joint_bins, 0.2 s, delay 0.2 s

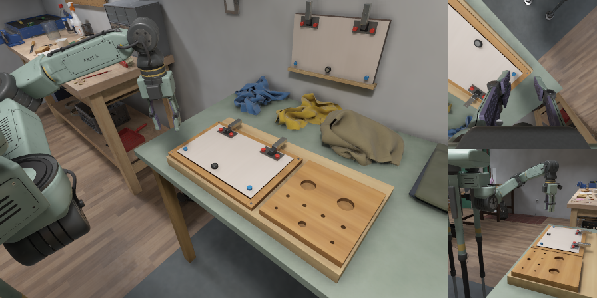R joints -68 107 67 115 -116 -103 97, 613 41 181, -1 1 -100, -48 88 1, 45. Torso joints 617. Base. Camera 147 -447 571, 66 43 -62, 47 -87 -10

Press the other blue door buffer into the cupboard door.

done
